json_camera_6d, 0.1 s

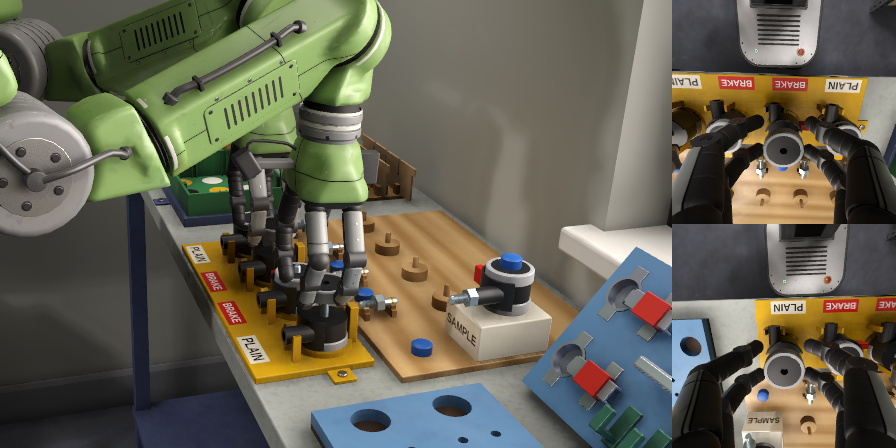R -22 57 876, -10 94 34, -35 -35 87, 44, tips 18 -30 146, 18 30 147, -18 30 147, -18 -30 147. L -87 -1 1020, -5 93 36, -36 -35 86, 44, tips 18 30 147, 18 -30 147, -18 -30 147, -18 30 146. Base. Camera 442, 5 -93 -36
{"right": {"position": [-0.022, 0.057, 0.876], "rotation": [-0.930, 0.030, -0.367, -0.354, -0.349, 0.868], "gripper": 0.044, "thumb": [0.018, -0.030, 0.146], "index": [0.018, 0.030, 0.147], "middle": [-0.018, 0.030, 0.147], "ring": [-0.018, -0.030, 0.147]}, "left": {"position": [-0.087, -0.001, 1.020], "rotation": [-0.932, 0.085, -0.352, -0.358, -0.353, 0.864], "gripper": 0.044, "thumb": [0.018, 0.030, 0.147], "index": [0.018, -0.030, 0.147], "middle": [-0.018, -0.030, 0.147], "ring": [-0.018, 0.030, 0.146]}, "base": [0.000, 0.000, 0.000]}

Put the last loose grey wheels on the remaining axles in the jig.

{"right": {"position": [-0.023, 0.062, 0.879], "rotation": [-0.928, 0.014, -0.373, -0.354, -0.345, 0.869], "gripper": 0.047, "thumb": [0.018, -0.031, 0.146], "index": [0.018, 0.032, 0.147], "middle": [-0.018, 0.021, 0.145], "ring": [-0.018, -0.020, 0.144]}, "left": {"position": [-0.087, 0.005, 1.022], "rotation": [-0.932, 0.076, -0.355, -0.359, -0.352, 0.865], "gripper": 0.049, "thumb": [0.018, 0.032, 0.147], "index": [0.018, -0.033, 0.147], "middle": [-0.018, -0.019, 0.144], "ring": [-0.018, 0.019, 0.144]}, "base": [0.000, 0.000, 0.000]}
